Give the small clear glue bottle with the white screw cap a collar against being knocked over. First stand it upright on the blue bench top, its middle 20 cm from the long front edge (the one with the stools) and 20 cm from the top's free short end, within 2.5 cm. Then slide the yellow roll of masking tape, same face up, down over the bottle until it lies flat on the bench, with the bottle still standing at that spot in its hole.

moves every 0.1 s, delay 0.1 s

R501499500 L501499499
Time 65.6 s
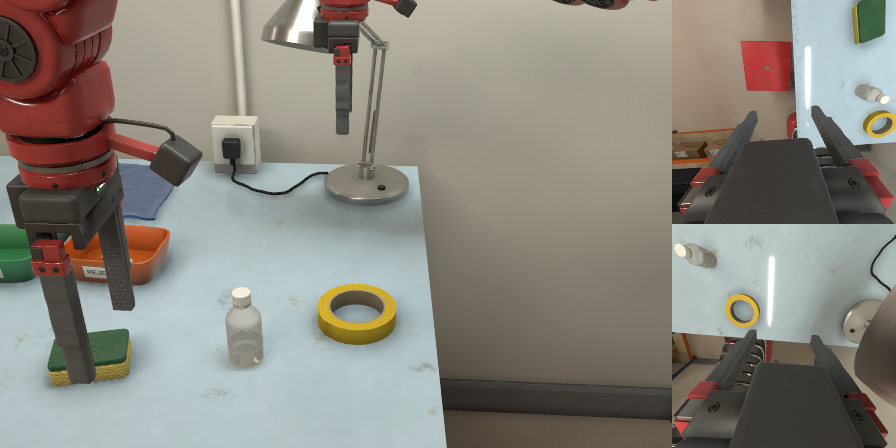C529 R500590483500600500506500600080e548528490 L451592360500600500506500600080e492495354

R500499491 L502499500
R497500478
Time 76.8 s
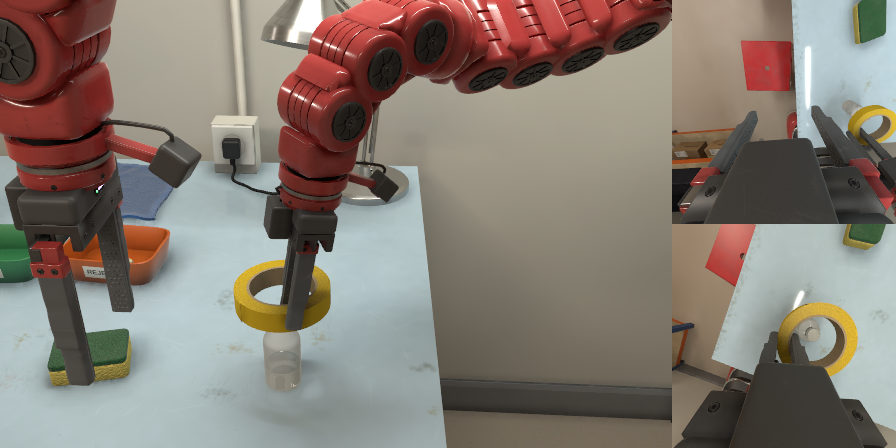C529 R484619403484599495472500596018e536551437 L451592360500600500506500600080e492495354

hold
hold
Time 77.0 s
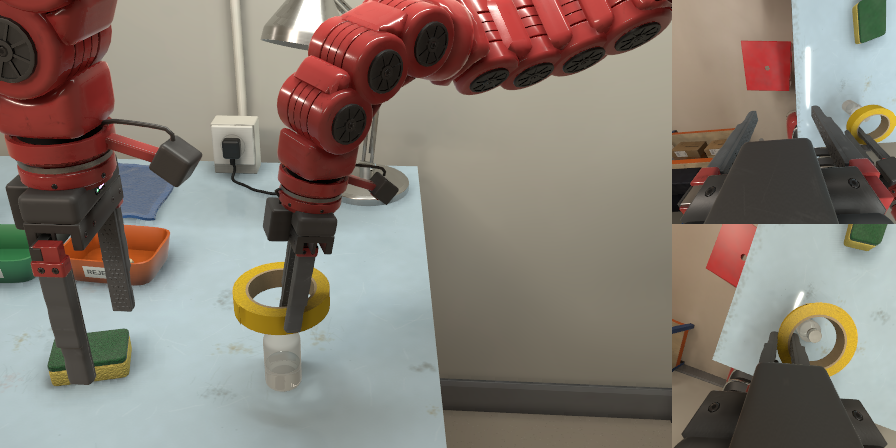C529 R484619403483598495472500596018e536551436 L451592360500600500506500600080e492495354

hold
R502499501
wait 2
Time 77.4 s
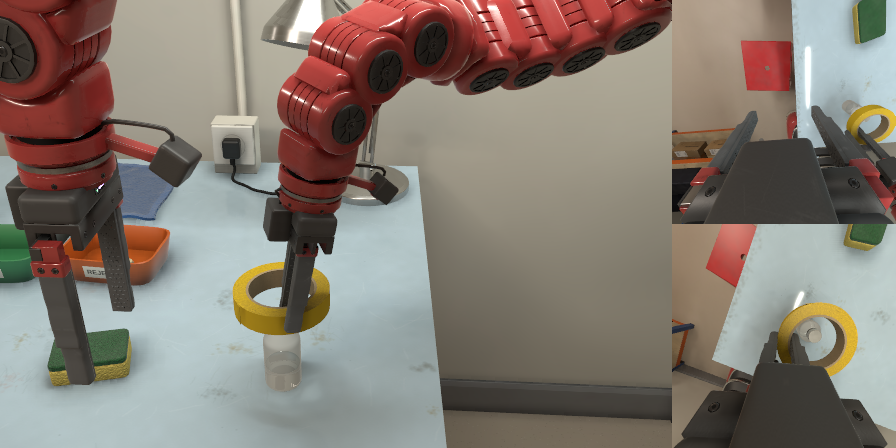C529 R484619403483598495472500596018e536551436 L451592360500600500506500600080e492495354

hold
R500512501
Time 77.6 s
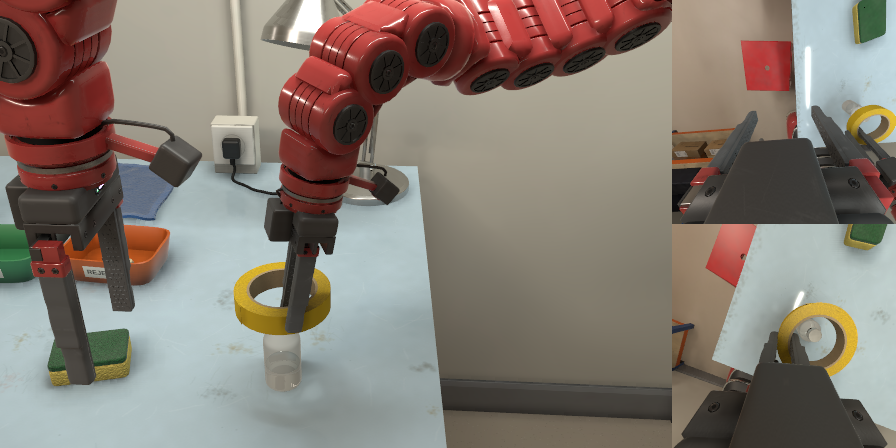C529 R485619403483598495472500596018e536551436 L451592360500600500506500600080e492495354

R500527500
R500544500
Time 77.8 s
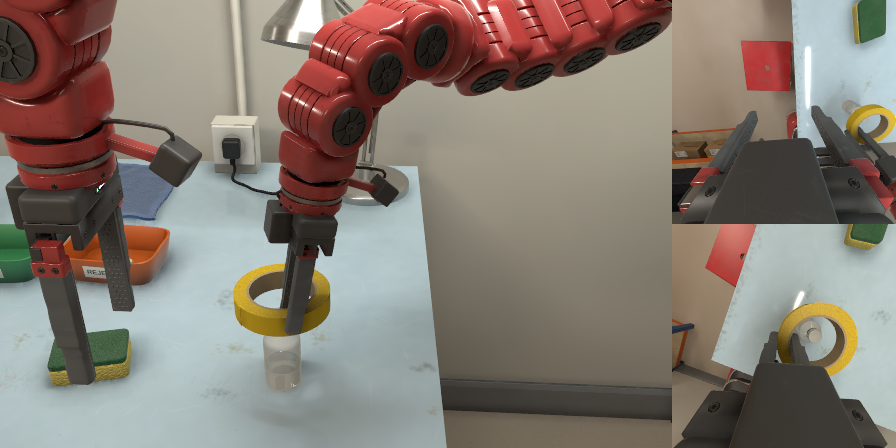C529 R484621403484599495472500596018e536551436 L451592360500600500506500600080e492495354

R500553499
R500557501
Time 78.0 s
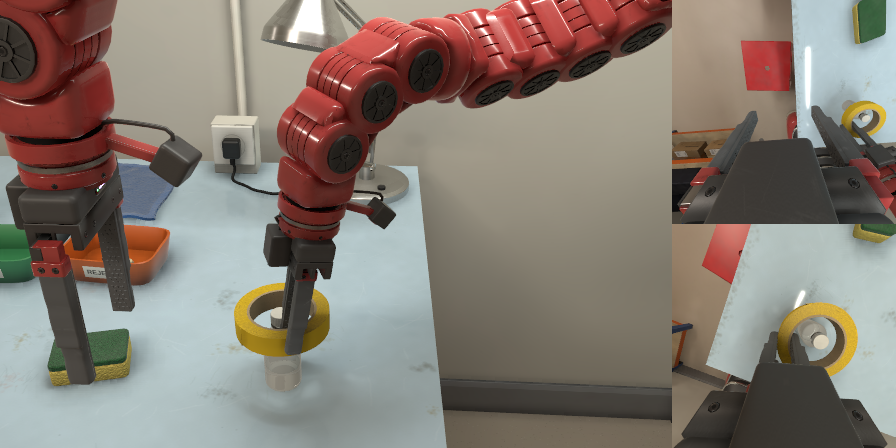C529 R484629403484599495472500596018e537554434 L451592360500600500506500600080e492495354

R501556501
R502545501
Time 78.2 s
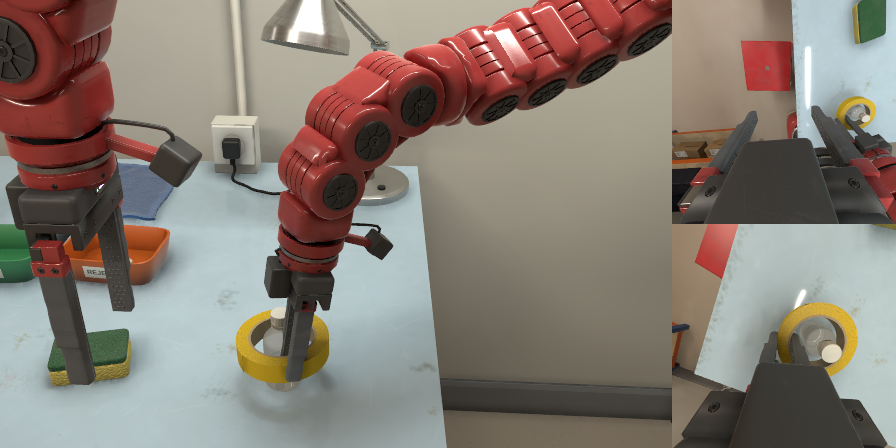C529 R484639403484599495472501596018e537558430 L451592360500600500506500600080e492495354

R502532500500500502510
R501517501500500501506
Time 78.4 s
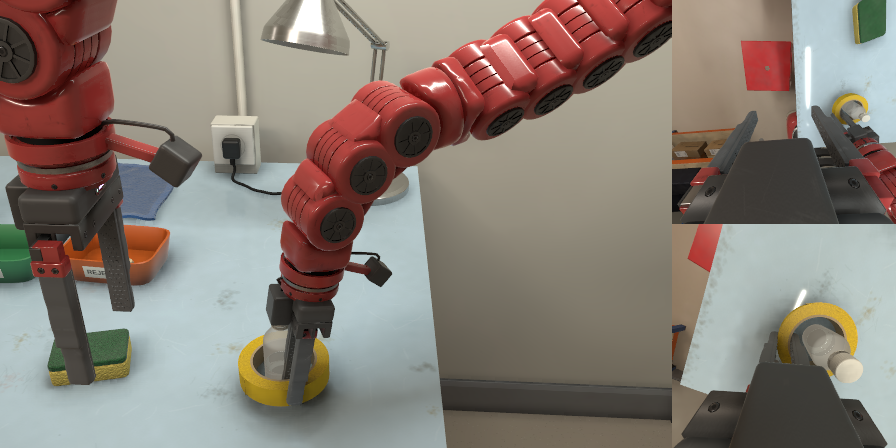C529 R484647403484599495472501596018e537560426 L451592360500600500506500600080e492495354

R501507501
hold
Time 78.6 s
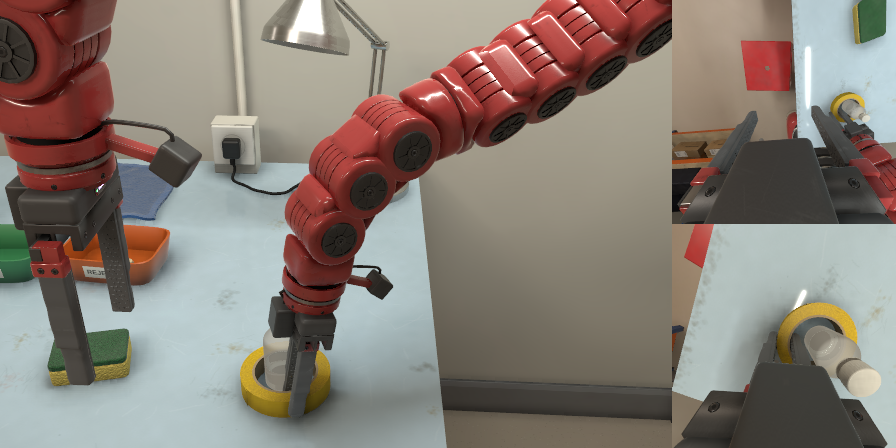C529 R484650403484599495472501596027e538561425 L451592360500600500506500600080e492495354

hold
hold
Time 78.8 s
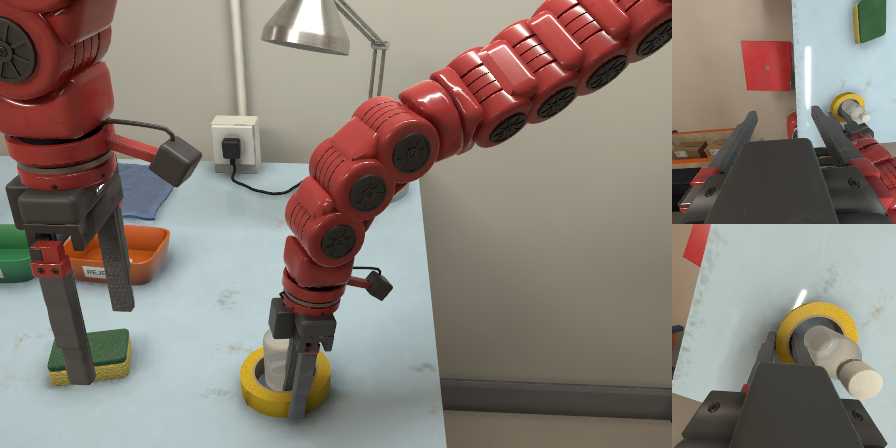C529 R484651403484599495472500596024e537561424 L451592360500600500506500600080e492495353

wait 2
R500487500
R500474500
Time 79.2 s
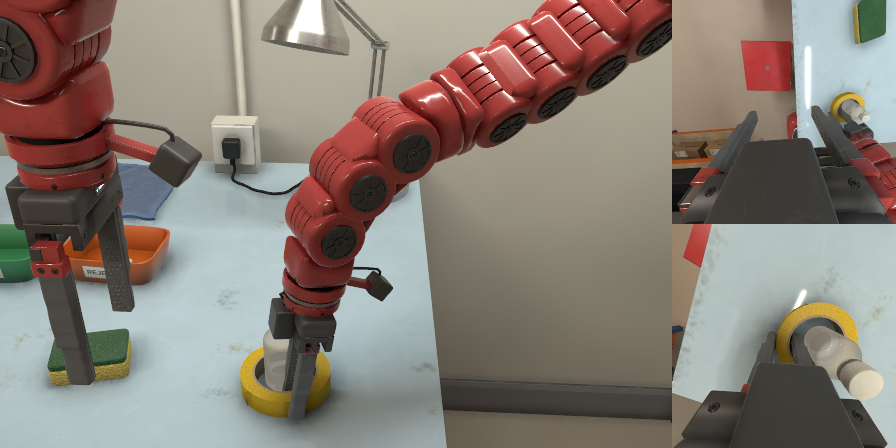C529 R484650403484599495472500596024e538561424 L451592360500600500506500600080e492495354

R500457501
R502447502e497481522
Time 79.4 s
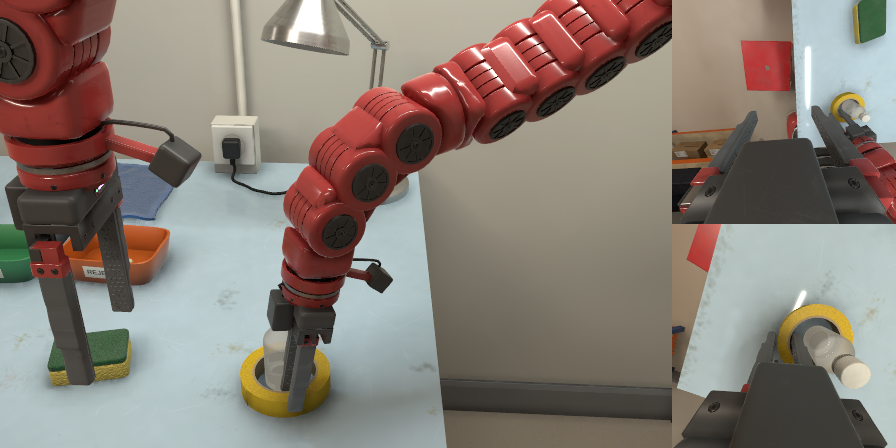C529 R484646402483598495472500596024e538561426 L451592360500600500506500600080e492495354

R501439501
R503437500500500500522
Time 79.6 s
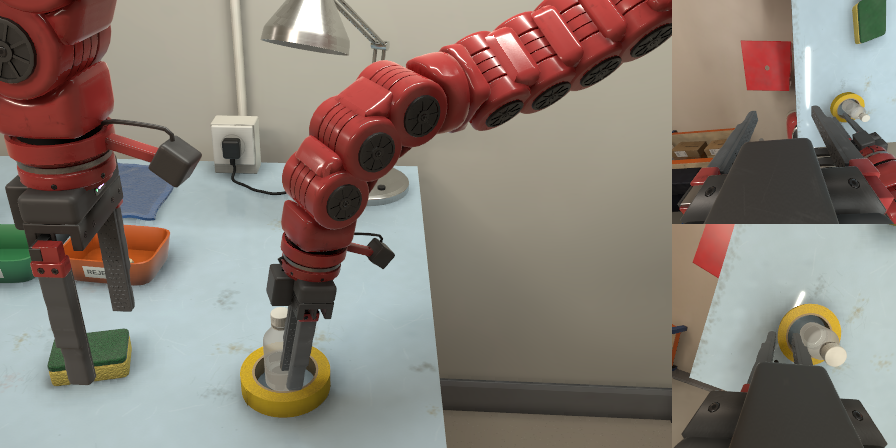C529 R484637403483598495472500596024e538559430 L451592360500600500506500600080e492495353

R509440497
R515445494501500499536
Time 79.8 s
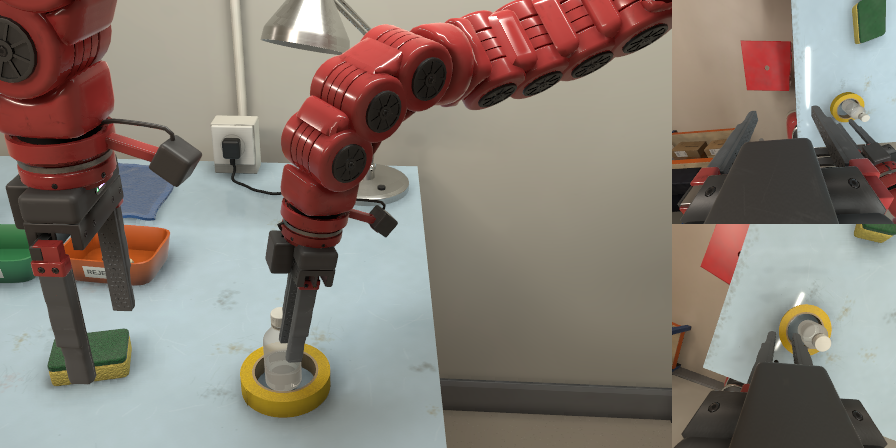C529 R484626403482598495472500596024e537554434 L451592360500600500506500600080e492495354

R518457491
R517469492
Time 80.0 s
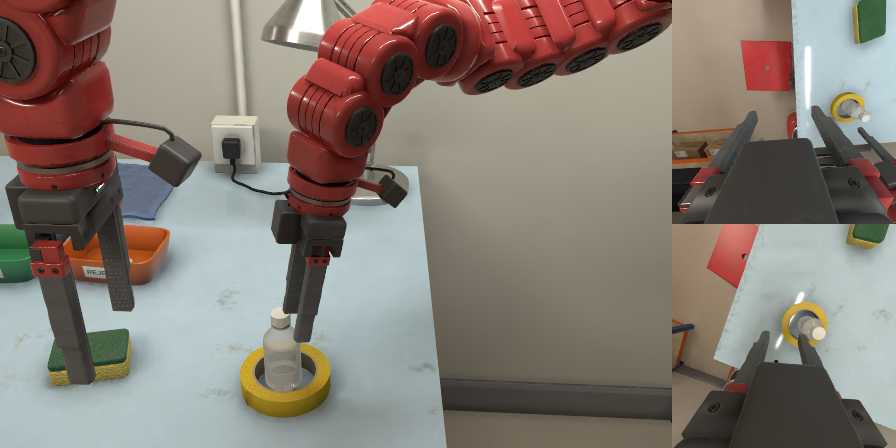C529 R487618401482598495472500596049e537551436 L451592360500600500506500600080e492495354

R511482494
hold
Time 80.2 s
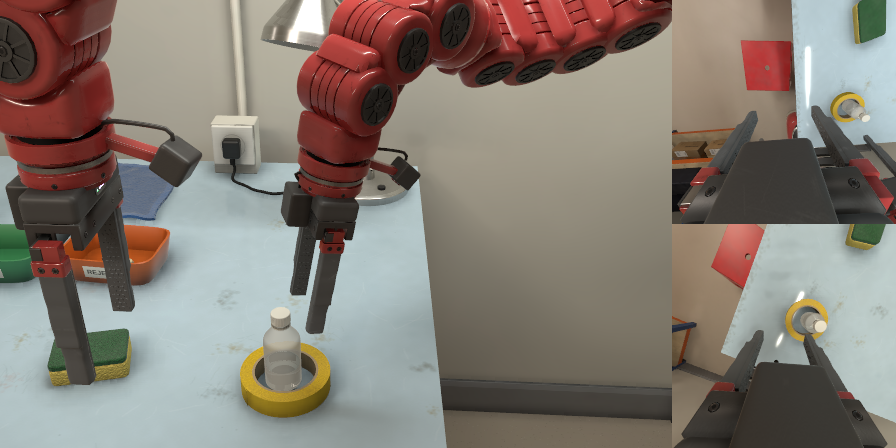C529 R490613400483598496472499596060e537549437 L451592360500600500506500600080e492495353

hold
hold
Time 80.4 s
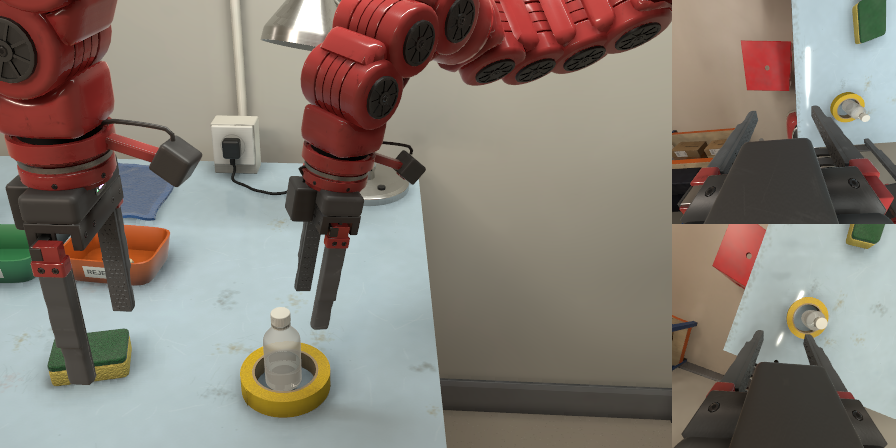C529 R490612399483598496472499596060e538549437 L451592360500600500506500600080e492495353

hold
hold
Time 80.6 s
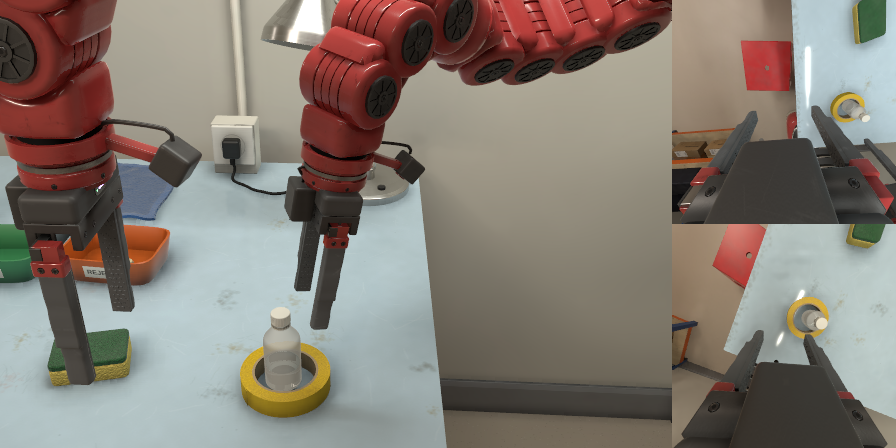C529 R490612399483599496472499596060e537548437 L451592360500600500506500600080e492495354

hold
hold
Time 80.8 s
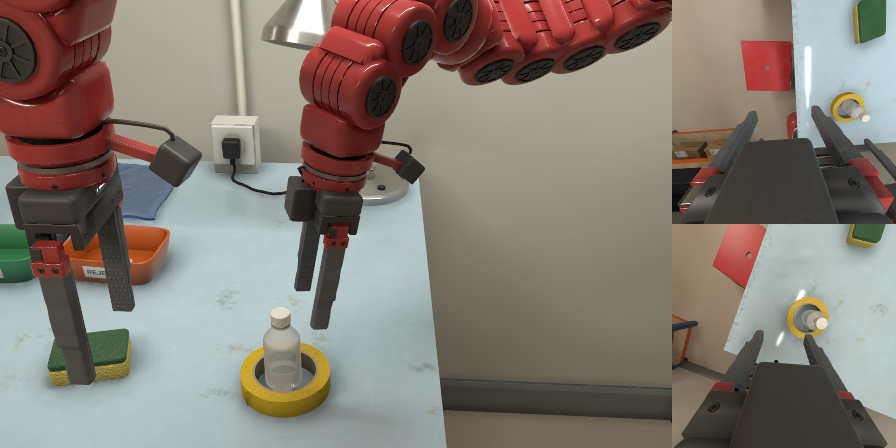C529 R490612399483599496472500596060e537548437 L451592360500600500506500600080e492495354

hold
hold
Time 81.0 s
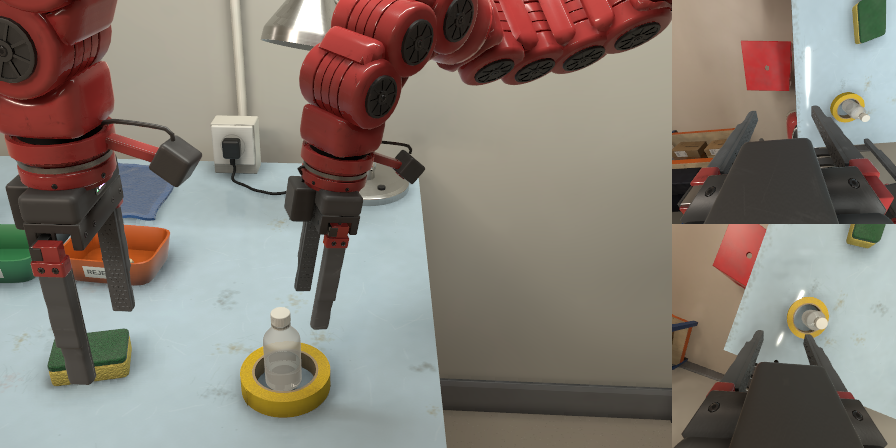C529 R490612399483599496472500596060e537548437 L451592360500600500506500600080e492495354

hold
hold
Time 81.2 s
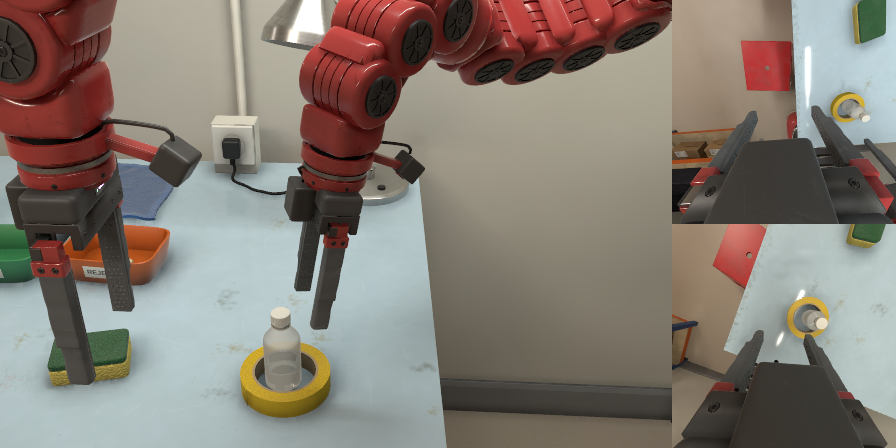C529 R490612399483599496472500596060e537548437 L451592360500600500506500600080e492495354

done
